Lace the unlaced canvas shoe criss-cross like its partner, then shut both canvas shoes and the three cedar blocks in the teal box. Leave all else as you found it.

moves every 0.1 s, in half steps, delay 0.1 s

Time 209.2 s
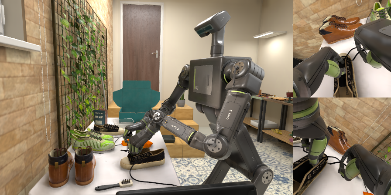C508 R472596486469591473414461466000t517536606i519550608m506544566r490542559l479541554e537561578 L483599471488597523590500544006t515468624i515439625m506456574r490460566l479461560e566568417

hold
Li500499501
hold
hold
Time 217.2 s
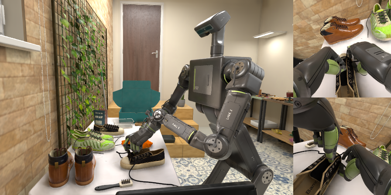C508 R477606477486587453411468467005t517532607i518562608m507543574r490540566l478539559e539564576 L484596470488597523590500544000t515462625i516447626m506456565r490458558l478459553e566568417

L505466485
L506466481i502511497r500499499l500500499
L505476485t501488496m500499499
Lt501487496i502512496
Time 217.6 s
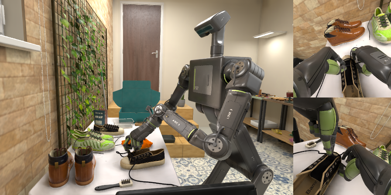C508 R477606477486587453411468467005t517532607i518562608m507543574r490540566l479539559e539564576 L485590467488597523590500544000t515461625i517447626m506456565r490458558l478459553e565567414

L503498499t501487496i502513495m500499499r500499499l500499499
Lt501486495i502514494m500500499
Lt501485495i502516494r500500499
Lt501483494i501517493m500500499r500500499
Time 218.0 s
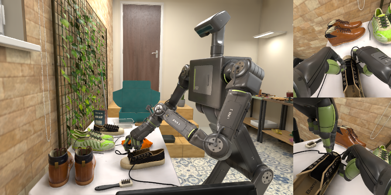C508 R477606477486587453411468467005t517532607i518562608m507543574r490540566l479539559e539564576 L485590467488597523590500544000t515460625i518448626m506455564r490457557l478458552e564567414

Li501517493
hold
Lt504488496
hold
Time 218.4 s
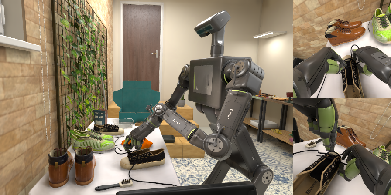C508 R477606477486587453411468467005t517532607i518562608m507543574r490540566l479539559e539564576 L485590467488597523590500544000t510453622i521455624m506455563r490457556l478458551e564567414

Lt505504502i496495501m500501504r500501503l501501503
Lm500501507r500502506l501502505
Lt506492497i499508497
Li501509497m500500499r500500499l501500499
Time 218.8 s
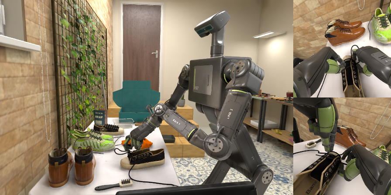C508 R477606477486587453411468467005t517532607i518562608m507543574r490540566l479539559e539564576 L485590467488597523590500544000t508455623i518452624m506456568r490459561l478460555e564567414

Lt507499500i501501500m500500497
Lt506504502i500495502m500500499r500500499l500500499
Lt506504501m500501504r500501503l500501503
Li500495502m500501505r500501505l500501504
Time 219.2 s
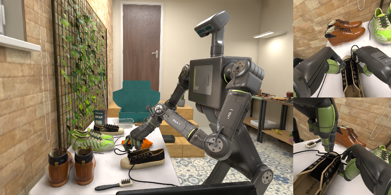C508 R477606477486587453411468467005t517532607i518562608m507543574r490540566l479539559e539564576 L485590467488597523590500544000t508455623i518453625m506456567r490459559l478460554e564567414

Lt505503501m500500505r500501505l501501504
Lt505501501i500497501
Lt505498500i501501500m500499500r500499500l501500500
Li501501500m500500498r500500498
Lt505502500i501498501m500500499r500500499
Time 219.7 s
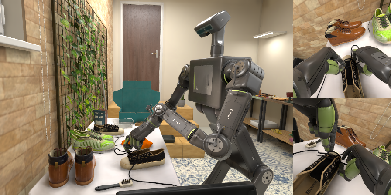C508 R477606477486587453411468467005t517532607i518562608m507543574r490540566l479539559e539564576 L485590467488597523590500544000t509455623i519452625m506456573r490460565l479461558e564567414

Lt504509501i500492502m500500501r500500501l500500501
Lt504513501i500487502m500500503r500500502l500500502
Lt503512501i499485502r500500502
Li499489501
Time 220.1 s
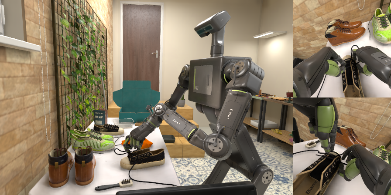C508 R477606477486587453411468467005t517532607i518562608m507543574r490540566l479539559e539564576 L485590467488597523590500544000t512464623i520447626m506456573r490460565l479461559e564567414

Lt501502501i499493500
Li499496499
Li498496499
Lt501499500i498498498
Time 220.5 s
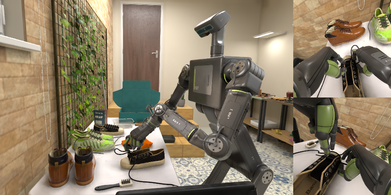C508 R477606477486587453411468467005t517532607i518562608m507543574r490540566l479539559e539564576 L485590467488597523590500544004t513468624i518441627m506456574r490460566l479461559e564567414

hold
Lt501499500i498500499
L502500501
L504514501496492499500
L503530503493484496500
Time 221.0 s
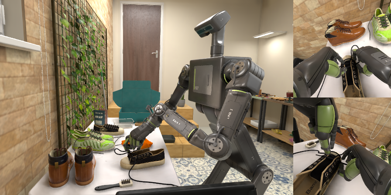C508 R477606477486587453411468467005t517532607i518562608m507543574r490540566l479539559e539564576 L485590467488597523590500544004t514467624i516440625m506456574r490460566l479461559e564567414

L502534505495488496500
L501528504498494499500
L501524503
L499520502
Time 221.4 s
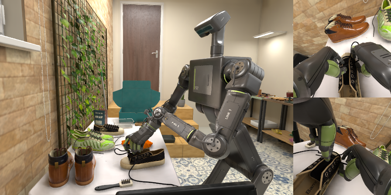C508 R477606477486587453411468467005t517532607i518562608m507543574r490540566l479539559e539564576 L485596468489598519586500551004t514467624i516440625m506456574r490460566l479461559e565568418

L500512500
hold
hold
Lt500496500i500504500
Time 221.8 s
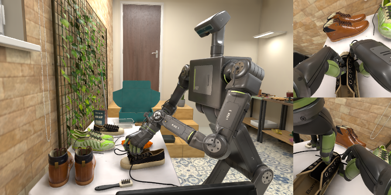C508 R477606477486587453411468467005t517532607i518562608m507543574r490540566l479539559e539564576 L484599468489597519586500552004t514467624i516440625m506456574r490460566l479461559e566569418

hold
Lt501496500
Lt501496500i501504500
Lt500496500i500504500
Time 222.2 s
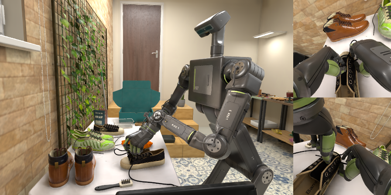C508 R477606477486587453411468467005t517532607i518562608m507543574r490540566l479539559e539564576 L484599468489597519586500552000t515463624i516443625m506456574r490460566l479461559e566569418

Lt500496500i501504500
Lt500495500i501505500
Lt500493500i501506499
Lt500492499i501507498
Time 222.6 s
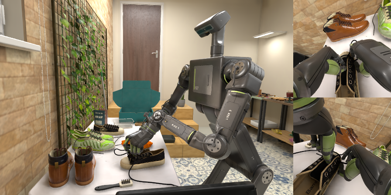C508 R477606477486587453411468467005t517532607i518562608m507543574r490540566l479539559e539564576 L484599468489597519586500552000t515462625i516445626m506456574r490460566l479461559e566569418

Li500505499
Lt500491497i501509497
Lt501486495i502515495m500500497r500500497l500500498
Lt502482493i504520493l501500497
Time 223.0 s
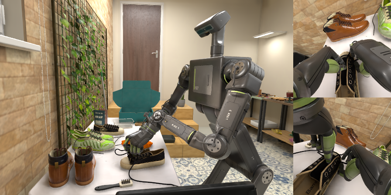C508 R477606477486587453411468467005t517532607i518562608m507543574r490540566l479539559e539564576 L484599468489597519586500552000t515460626i516445627m506456574r490460566l479461559e566569418

Lm500500497r500500497
Lm500500497r500500497l501499497
Li503516494m500500497r500500497
Lm500500497l500500498
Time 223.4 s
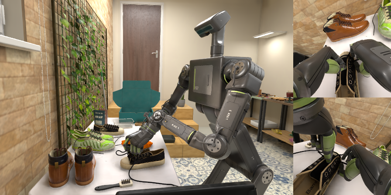C508 R477606477486587453411468467005t517532607i518562608m507543574r490540566l479539559e539564576 L484599468489597519586500552000t515459625i517448626m506456570r490460562l479461556e566569418

Lm500500497r500500497l500500498
Lm500500497l500500498
Lm500500497r500499497l500499498
Lm500500497l500499498
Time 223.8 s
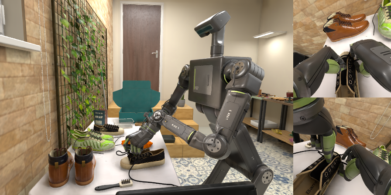C508 R477606477486587453411468467005t517532607i518562608m507543574r490540566l479539559e539564576 L484599468489597519586500552000t516459625i518449626m506456566r490460559l479460553e566569418

hold
Lm500499498
Lt500486495i501512495m500500501r499499501l500500501
Lt499497497i499502498m500500506r499500503l500500503
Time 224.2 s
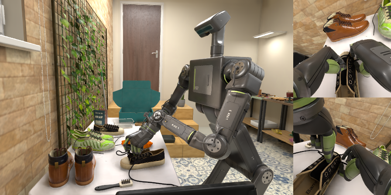C508 R477606477486587453411468467005t517532607i518562608m507543574r490540566l479539559e539564576 L484599468489597519586500552000t516459625i518449626m506456563r490459557l479459551e566569418

Lt499505499i498493500r500501508l501501507
Lt499506499i498490500m500500506l501502506
Lt500505499i499489499m500500506l500501504
Li499493499m500501504r500500502l500500502
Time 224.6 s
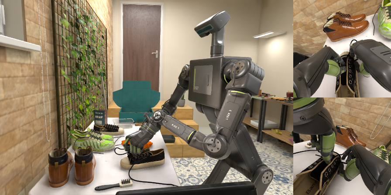C508 R477606477486587453411468467005t517532607i518562608m507543574r490540566l479539559e539564576 L484599468489597519586500552001t515465624i516443625m506456570r490460564l479461558e566569418

Lt500501500i500498500m500500502l500500501
Lm500500501
hold
hold
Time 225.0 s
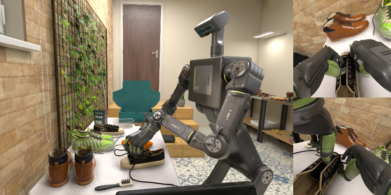C508 R477606477486587453411468467005t517532607i518562608m507543574r490540566l479539559e539564576 L484599468489597519586500552005t515467624i516439625m507456574r490460566l479461559e566569418

Li500501500
hold
hold
hold
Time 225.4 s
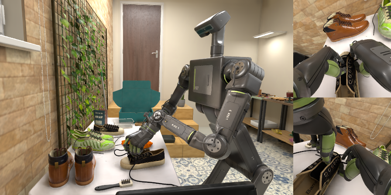C508 R477606477486587453411468467005t517532607i518562608m507543574r490540566l479539559e539564576 L484599468489597519586500552004t515467624i516440625m507456574r490460566l479461559e566569418

hold
hold
hold
hold
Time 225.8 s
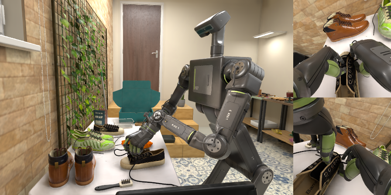C508 R477606477486587453411468467005t517532607i518562608m507543574r490540566l479539559e539564576 L484599468489597519586500552004t515467624i516440625m507456574r490460566l479461559e566569418

hold
L503496499
L505494498t500495500i500503500
hold
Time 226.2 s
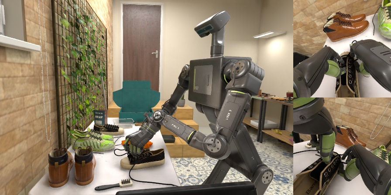C508 R477606477486587453411468467005t517532607i518562608m507543574r490540566l479539559e539564576 L485599468489597519586500552004t515467624i516440625m507456574r490460566l479461559e566569418

Lt500495500i500504500
Lt500495500i500504500
Lt500496500i501504500
Lt500495500i501505500
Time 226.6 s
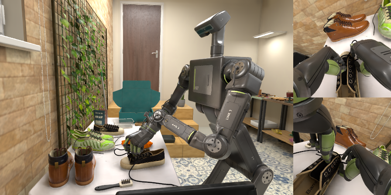C508 R477606477486587453411468467005t517532607i518562608m507543574r490540566l479539559e539564576 L485599468489597519586500552000t515462625i516444626m507456574r490460566l479461559e566569418

Lt500493500i501506500
Lt500492499i501506499
Li501508498
Lt500490497i501509497
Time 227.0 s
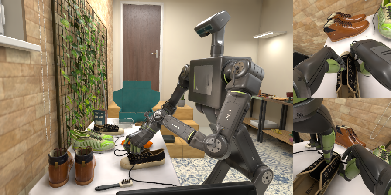C508 R477606477486587453411468467005t517532607i518562608m507543574r490540566l479539559e539564576 L485599468489597519586500552000t515461626i517446626m507456574r490460566l479461559e566569418

Lt501484495i502514495m500500498r500500498l500500498
Lt501479493i503519493m500500497r500500497l501500497
Lt502478493i504520492m500500497
Lm500500497r500500497l501499497
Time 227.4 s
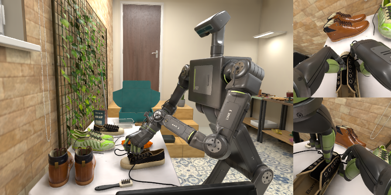C508 R477606477486587453411468467005t517532607i518562608m507543574r490540566l479539559e539564576 L485599468489597519586500552000t515460626i517446626m507456572r490460563l479461557e566569418

Lm500500497r500500497
Li504521492m500500497l500500498
Lt502480493m500500497r500500497l500500498
Lm500500497l500500498
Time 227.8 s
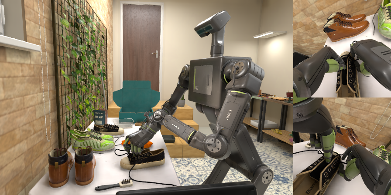C508 R477606477486587453411468467005t517532607i518562608m507543574r490540566l479539559e539564576 L485599468489597519586500552000t515459626i516445627m507456568r490460560l479460555e566569418

Lm500500497r500499497l500499498
Lm500500497l500499498
Lt502480493
Lt502486495i503515495m500500501r500500501l500500501
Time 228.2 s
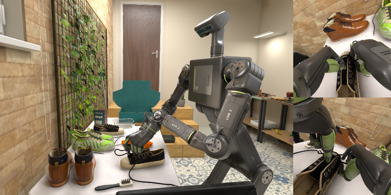C508 R477606477486587453411468467005t517532607i518562608m507543574r490540566l479539559e539564576 L485599468489597519586500552000t515459626i516445627m507456565r491459557l479459552e566569418

Lt501498498i501504498m500500506r499499504l500501503
Lt500506498i499496499r500501505l501502507
Lt500506498i499494499m500500506l500501505
Lt500507499i499494499m500500505r500500502l500501504
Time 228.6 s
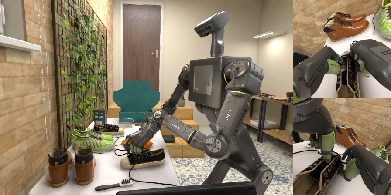C508 R477606477486587453411468467005t517532607i518562608m507543574r490540566l479539559e539564576 L485599468489597519586500552000t515462625i516444626m507456570r490460562l479461556e566569418

Lt500504500i500497500m500500502r500500502l500500502
Lt500501500m500500502
Lr500500502
L500502500r500500502
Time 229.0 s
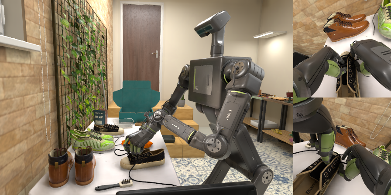C508 R477606477486587453411468467005t517532607i518562608m507543574r490540566l479539559e539564576 L485599468489597519586500552004t515467624i516440625m507456573r490460564l479461559e566569418

L500504500t500495500i500505500
Lt500496500
L502500501t500496500i501505500
Lt500496500i501506500
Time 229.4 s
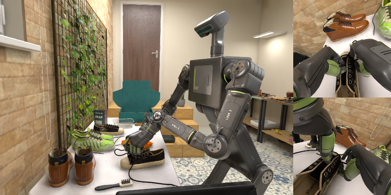C508 R477606477486587453411468467005t517532607i518562608m507543574r490540566l479539559e539564576 L485600468489597519586500552000t515463624i516443626m507456574r490460566l479461559e566569418

hold
L503498499t500496500i501507499
Lt500494500i501508498
Lt500493500
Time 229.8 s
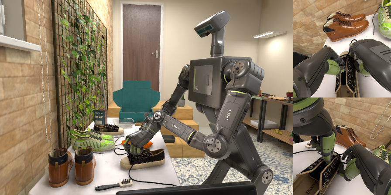C508 R477606477486587453411468467005t517532607i518562608m507543574r490540566l479539559e539564576 L485600468489597519586500552000t515462625i517446626m507456574r490460566l479461559e566569419

Lt500494499i500504499
Lt501489496i502510497m500500499l500500499
Lt502483493i503516494m500500497r500500497l501500497
Lt502479491i504520491
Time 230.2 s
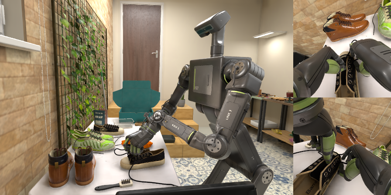C508 R477606477486587453411468467005t517532607i518562608m507543574r490540566l479539559e539564576 L485600468489597519586500552000t515461626i517448626m507456574r490460565l479461559e566569418

Lm500500497
Lm500500497r500500497l501500498
Lm500500497l500500498
Lm500500497r500500497l500500498
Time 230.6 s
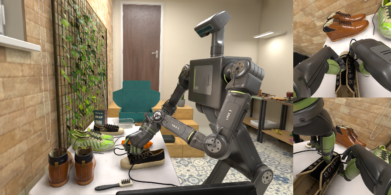C508 R477606477486587453411468467005t517532607i518562608m507543574r490540566l479539559e539564576 L485600468489597519586500552000t515460625i517449625m507456569r491460562l479461556e566569418

Lm500500497r500500497l500500498
L503496499m500500497l500499498
L503490497m500500497r499499497l500499498
L504484495m500500497
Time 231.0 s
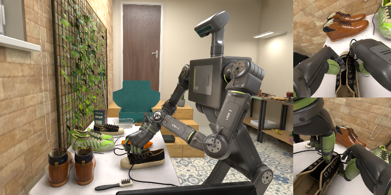C508 R477606477486587453411468467005t517532607i518562608m507543574r490540566l479539559e539564576 L485600468489597519586500552000t515460625i517449625m507456566r491460559l479460553e566569418

L502480494m500499498l500499499
R502496501 L502480494m500499498r500499499l500499499
R504484514 L503480492500502500500
R506470525502496501500t500494500i499506500 L501482490500504500500r500498499l500499499e496492482
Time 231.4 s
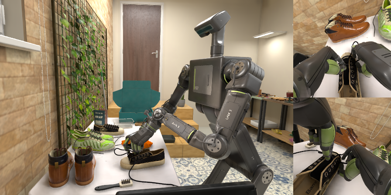C508 R477605477486587453411468467005t517532607i518562608m507543574r490540566l479539559e539563576 L485596467489597519586500551000t515460625i517449625m507455563r490459557l478459552e565568418

R522462516511476504500t500491501i499508499 L502482488502506501500
R539456498523452508500 L502484488502506501500
R553452482533432509500t500497500e399416523 L501484485500506500500
R563454475541420510500e392412499 L501484485500506500500
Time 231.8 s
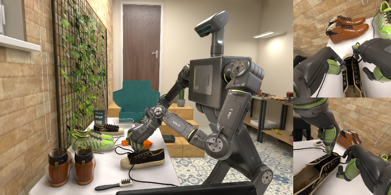C508 R482597479493592461423470444017t517524607i517569607m507543574r490540566l479539559e530554584 L485593465489597520588500548000t515460625i517449625m507455562r490457556l478458551e565567414

R574468476541412516500 L503484486502506501500
R578488482537408523500 L503484486501506503500
R578508488532408530500 L503484486501506503500
R589522486530408531500 L499480491502506501500
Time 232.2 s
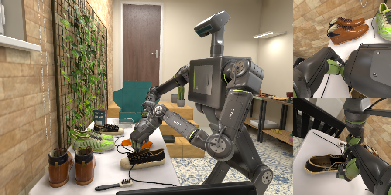C508 R497592476497599486477486404016t517525607i517569607m507543574r490540566l479539559e511537582 L485590461489597521590500544000t515461625i517449625m507455562r490457556l478458551e565566411

R562530492522430529500 L501490492t502482494i503517494
R541536491513454517500 Lt501487496i502511496
R522540493506476508500 Lt501489497i502510497
R511538493 Lm500500501
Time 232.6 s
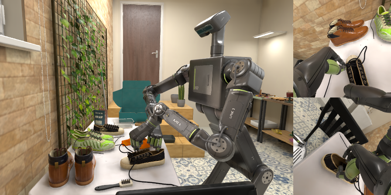C508 R508599474484599495523499403017t517525607i517570607m507543574r490540566l479539559e503534573 L485588460491597521591500542000t514461625i517448626m507455562r490457556l478458551e565565409

R506524496
R503512497 Ll500500501
R503510499t501499501i500500501 L503498499
R503510499
